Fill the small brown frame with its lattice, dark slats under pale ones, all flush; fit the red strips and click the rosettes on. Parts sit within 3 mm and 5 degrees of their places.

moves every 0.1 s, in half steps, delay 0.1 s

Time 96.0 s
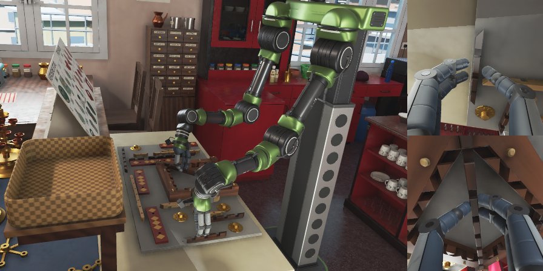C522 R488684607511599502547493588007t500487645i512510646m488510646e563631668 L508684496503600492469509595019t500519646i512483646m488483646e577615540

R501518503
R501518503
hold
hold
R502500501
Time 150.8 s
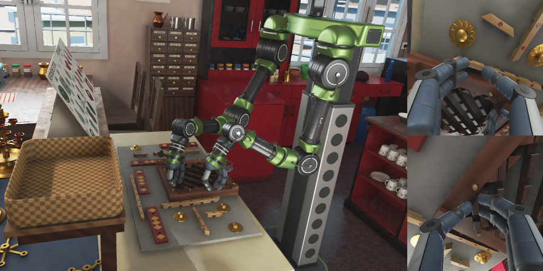C522 R482683572506599510546488588007t500488645i512512646m488512646e548631643 L521674552500600500418500443019t500519645i512483647m488482646e615650577

hold
Rt500512495i500489496m500488495
R502498501497500501500t500504499i500496499m500496499
Rt500499500i500501500m500501500
R502498501500500500500t500498500i500502500m500502500
R501494503t500497500i500503500m500503500
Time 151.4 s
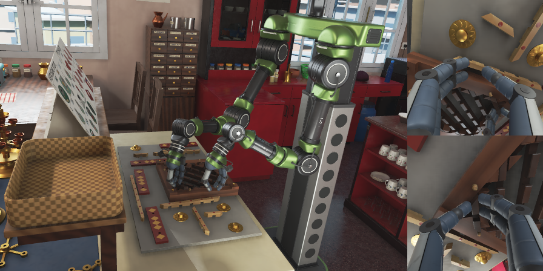C522 R482683571505599510546489588011t500486645i512514647m488514647e548631643 L521674552500600500418500443019t500519645i512483647m488482646e615650577

R501490503i500503500m500503500
R501478503t500498500m500503500
R502468501t500498500i500502500
R502470501t500498500
Rt500498500i500501500m500501500
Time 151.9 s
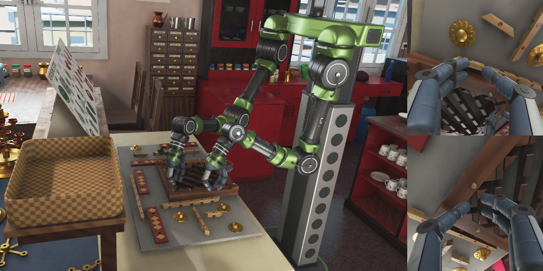C522 R482679571505599510546489588017t500483645i512517647m488517647e548631643 L521674552500600500418500443019t500519645i512483647m488482646e615650577

Ri500501500
hold
hold
R490480524498494499500
R475466551498486499500 L497496501
R453464594496474501500 L477484501500504500500
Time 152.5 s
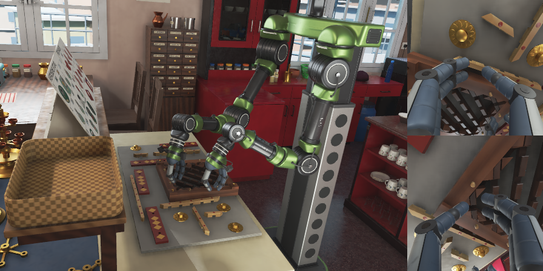C522 R480675576505599510542489590019t500482645i512518647m488517647e547631644 L521674552500600500418500443019t500519645i512483647m488482646e615650577

R436476624494466500500 L447472502500508500500
R425488648492460499500 L403476502500514500500
R420492657492458499500 L365488502500518500500
R419496659494458500500 L340502501500520500500
R419500659494458500500 L330510499500520500500
